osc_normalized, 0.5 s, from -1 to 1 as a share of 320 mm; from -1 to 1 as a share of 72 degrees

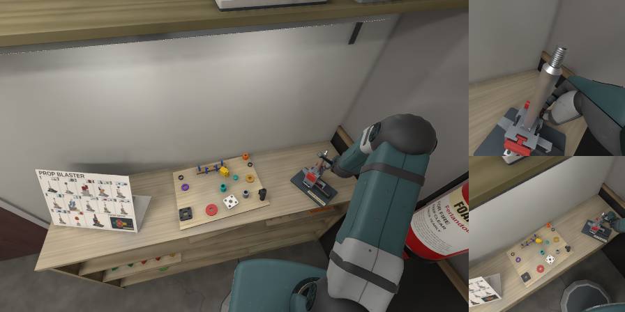R 647 -129 137, 21 28 -94, 75 -66 -2, 0, tips 15 39 124, 16 56 125, 6 45 63. Base. Head 11 51. Camera 15 187 927, 61 12 -78, 19 -98 0

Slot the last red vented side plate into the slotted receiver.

[0.000, 0.000, -0.009, 0.004, 0.000, -0.001, 0.99, -0.001, -0.033, 0.012, -0.005, 0.028, 0.012, 0.000, 0.000, 0.000, 0.000, 0.000, 0.000, 0.000, 0.000]
